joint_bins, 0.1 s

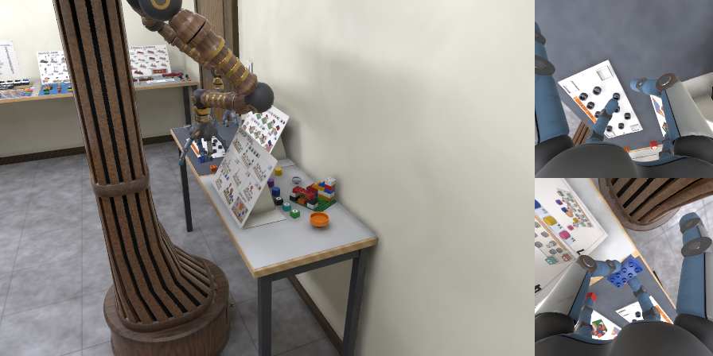R joints 9 45 -118 105 39 -82 11, 268 138 110, 0 0 -100, -17 99 0, 24, tips 0 -21 177, 122 0 175, -1 23 177, -115 0 177. L joints 82 76 -130 87 74 -51 -142, 483 622 119, 0 0 -100, 92 38 0, 40, tips 0 30 179, 146 0 157, 0 -30 178, -146 0 157. Torso joints 613. Base. Camera -114 -1546 864, 34 82 -45, 92 -38 0

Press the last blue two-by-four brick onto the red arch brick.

131 133 132 140 133 119 135 12 128 128 128 128 128 128 128 128 128 128 128 128 128 128 128 128 128 128 128 53 128 128 128 128 128 128 128 128 128 128 128 128 127 128 128 128
